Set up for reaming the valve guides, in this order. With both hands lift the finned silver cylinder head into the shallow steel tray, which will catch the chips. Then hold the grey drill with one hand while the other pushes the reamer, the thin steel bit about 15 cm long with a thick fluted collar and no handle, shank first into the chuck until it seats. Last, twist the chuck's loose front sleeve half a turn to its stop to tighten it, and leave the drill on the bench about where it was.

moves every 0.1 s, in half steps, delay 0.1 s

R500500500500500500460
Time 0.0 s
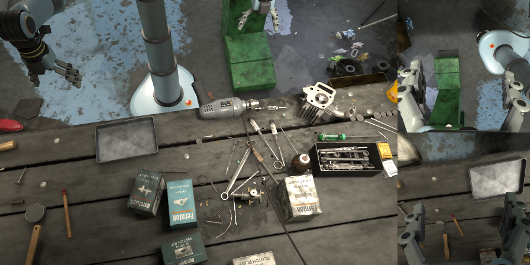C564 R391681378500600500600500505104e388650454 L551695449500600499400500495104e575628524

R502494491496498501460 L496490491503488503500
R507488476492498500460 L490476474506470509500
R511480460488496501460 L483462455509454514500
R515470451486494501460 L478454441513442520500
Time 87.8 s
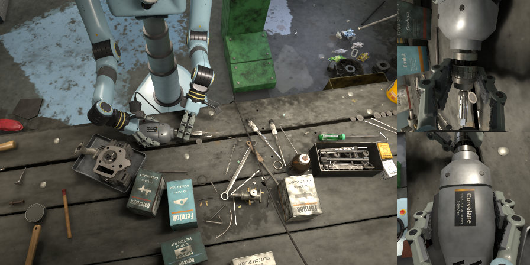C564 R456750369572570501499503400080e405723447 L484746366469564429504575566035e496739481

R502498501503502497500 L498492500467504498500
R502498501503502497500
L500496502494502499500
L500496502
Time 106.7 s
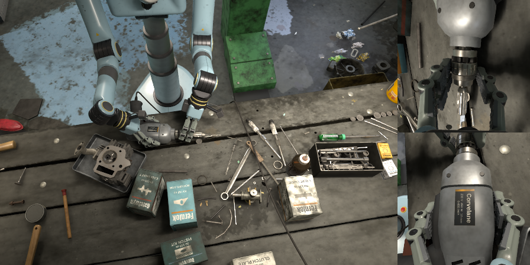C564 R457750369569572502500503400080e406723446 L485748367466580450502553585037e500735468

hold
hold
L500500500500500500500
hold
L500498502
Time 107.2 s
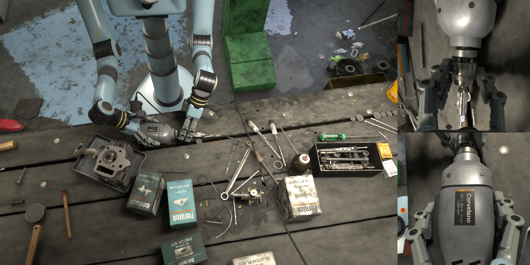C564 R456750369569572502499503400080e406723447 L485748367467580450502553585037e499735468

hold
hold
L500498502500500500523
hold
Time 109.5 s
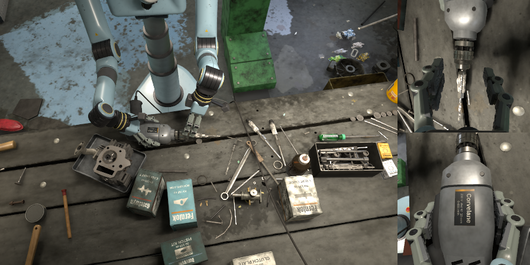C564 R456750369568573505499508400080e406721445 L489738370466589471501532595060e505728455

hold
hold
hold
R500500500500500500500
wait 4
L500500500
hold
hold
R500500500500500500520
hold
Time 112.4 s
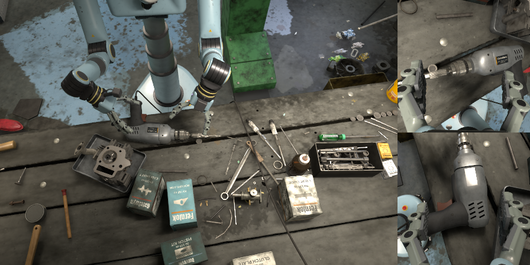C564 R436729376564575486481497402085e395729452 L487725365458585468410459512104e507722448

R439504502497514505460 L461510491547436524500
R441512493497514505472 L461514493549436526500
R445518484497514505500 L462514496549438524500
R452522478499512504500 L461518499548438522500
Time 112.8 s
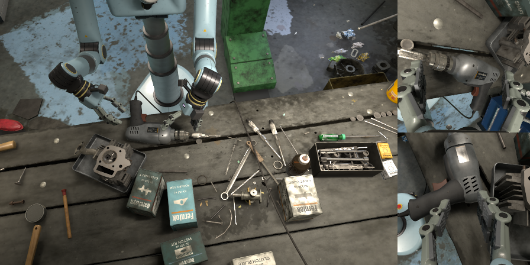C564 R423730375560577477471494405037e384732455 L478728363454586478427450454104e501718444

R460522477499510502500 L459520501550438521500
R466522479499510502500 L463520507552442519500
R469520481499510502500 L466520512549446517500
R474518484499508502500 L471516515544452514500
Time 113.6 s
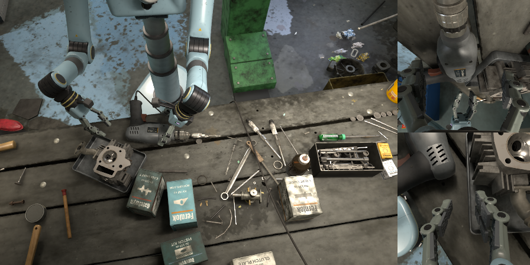C564 R410738367554578469459492409036e375731456 L465735366445583497491490401104e497716442

R498500499
hold
L500498500500500500500
hold
R500500500 L498500500
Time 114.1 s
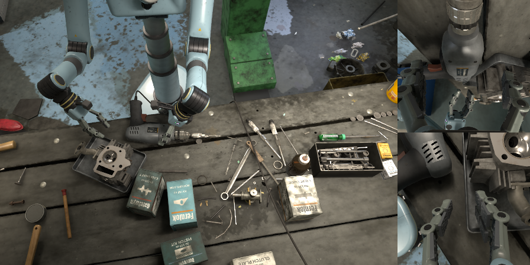C564 R409739367553578468459491409036e374731456 L464735367444583499496496400104e497717443

R503510495 L491514504502500500500
R508522490500498500500 L479532509505500497500
R514528489 L471544509505502497500
R516528488 L469546507503502497500
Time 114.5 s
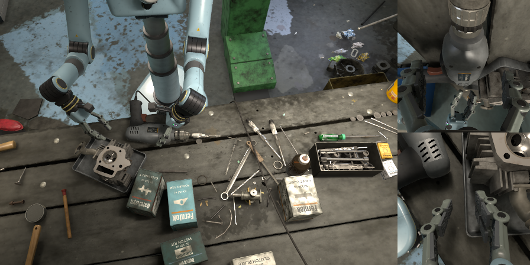C564 R410743365554578469460492409036e376731455 L460741368445583502496499400104e494717444

R516524490 L470544505501500498500
R517520492 L472540504
R513516495 L478532503
R509512496 L484524502
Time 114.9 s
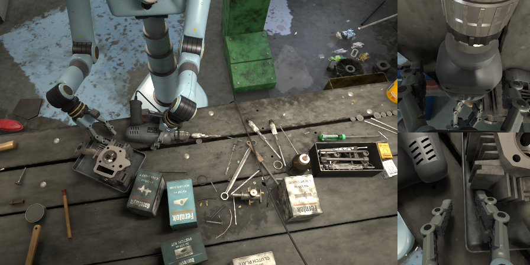C564 R414747363554578469460491409036e379732455 L455749369446584502496500400104e490718445

R504506499 L492512500
R502502500 L498504500
hold
R500498500500500500464 L500498502500500500460
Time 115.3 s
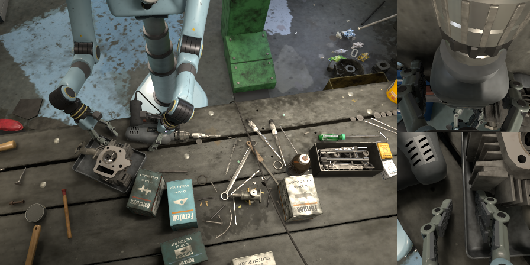C564 R414749362554578469460491409036e381732455 L453752369446584502496500400104e489718446

L500498502500500500460
L500498500500500500460
L500500500500500500460
L500500502500500500490
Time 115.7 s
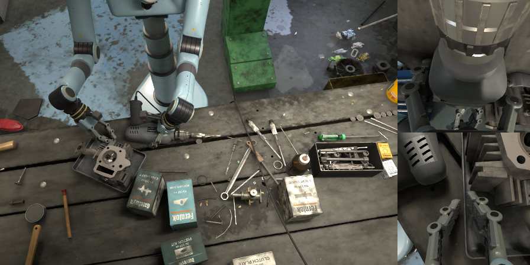C564 R414749362554578469460491409005e381732455 L453752369446584502495500400083e489718446

L500500500500498500490
L500500502500500500490
hold
hold
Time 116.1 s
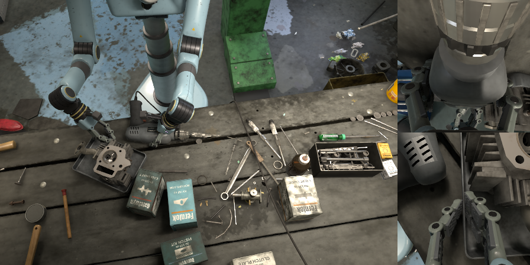C564 R414749362554578469459492409003e381732455 L453752369446584502496500400080e489718446

hold
hold
hold
R497500507500494502500 L512494506500500500500
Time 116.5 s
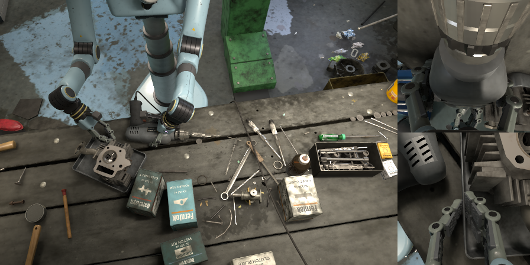C564 R414749362554578469459492409003e381732455 L453752369446584502496500400080e489718446

R496500511500492500500 L527488510500498500500
R491500516500488500500 L549488515500496500500
R491500523499486502500 L562488520500494500500
R489500525499482502500 L573488524500494500500
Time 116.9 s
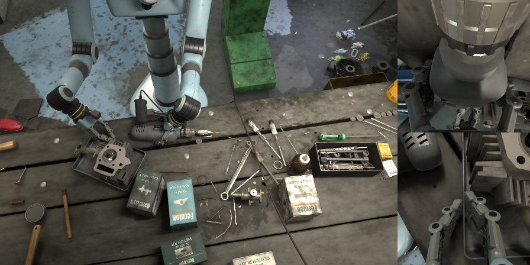C564 R413749364556578472464492407004e379732455 L461751371446584501499500400080e492721448

R488500529500480502500 L576488525500494500500
R489500531500478500500 L578488527500492500500
R491500531500478502500 L576488527500492500500
R493500532500478502500 L576488527502494500500
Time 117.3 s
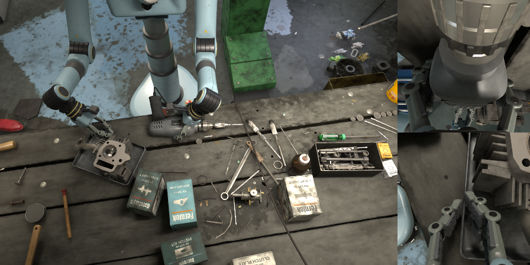C564 R412748368559578479477491403004e376732456 L477751377445584497505499400080e503727454

R497500530500478502500 L578490525502494500500
R501500529500478502500 L578490525502492500500
R504500528500478502500 L578490525500492498500
R506500527500480500500 L578490525500494498500
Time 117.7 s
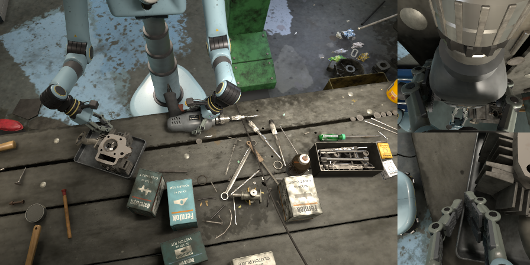C564 R411748374561578489494491401004e374731456 L496751383446584494511499401080e522730462

R508500527500480500500 L578490527502494500500
R510500524500480500500 L578490527502492500500
R511500522500482502500 L574492526502492500500
R510500518500486502500 L567486523502494500500
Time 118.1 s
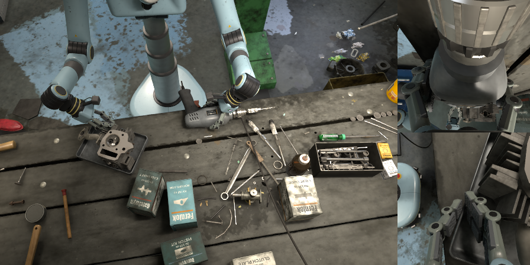C564 R413748378562578496505491401005e374732456 L511751387446584491516500401080e534730467

R510500516500488500500 L556488520
R508500515500490500500 L538498514500498498500
R507500511500490500500 L523506509
R504500507 L512504507501498498500
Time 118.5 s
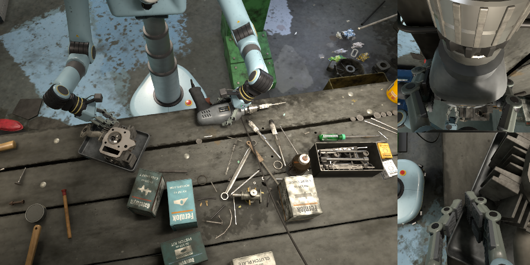C564 R414748381562579500512491401005e376732456 L521751390446583489519499402080e546727473

hold
hold
hold
hold
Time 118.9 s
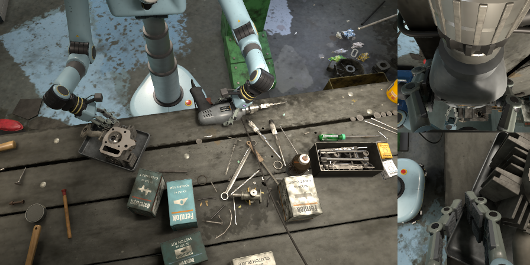C564 R414748381562579501513491401005e376732456 L521751391446584489519499402080e546727473

hold
hold
hold
L503502505508500500500
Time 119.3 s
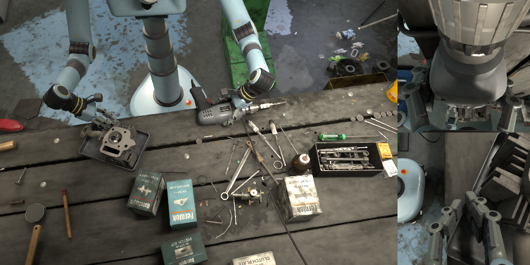C564 R414748381562579501513491401005e376732456 L521751391446584489519499402080e546727473

L502502508513500501500
L501502506513500501500
L500502508511500502500
hold
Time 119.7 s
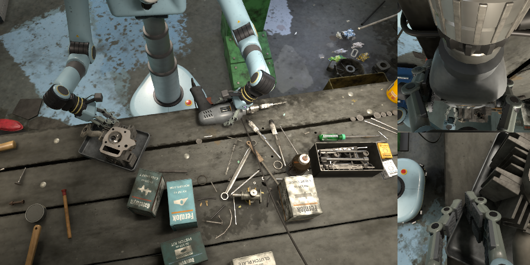C564 R414748381562579501513491401005e376732456 L522751391446584494519505402080e545726471

hold
hold
R500498502500500500500 L502490501500500500500
hold
hold
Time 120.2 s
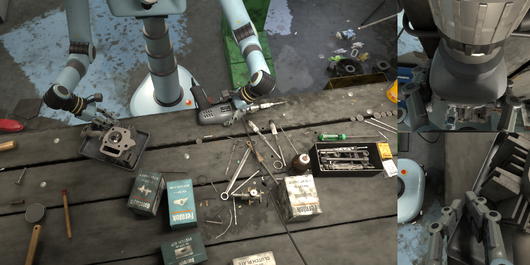C564 R414748381562579501512491401005e376732456 L522751391446584493519504402080e546726471

hold
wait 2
R499498502500500500500
hold
hold
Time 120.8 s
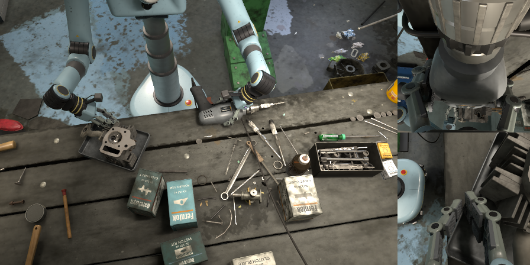C564 R414748381562579500511491401005e376732456 L522751391446584493519505402080e545726471

hold
R499498502498498500520 L499498502500500500520
hold
hold
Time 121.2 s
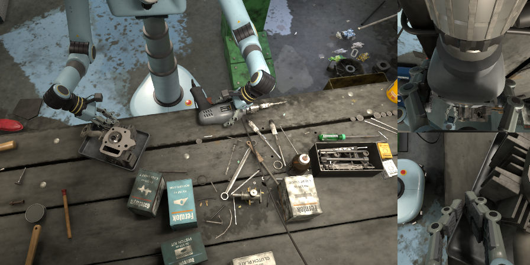C564 R414748381562579500512491401013e376732456 L521751391446584493519504402097e545726471

R500500500
R500498500
R486480501500498500500 L507494504506500501500
R470456503 L514486505508500500500
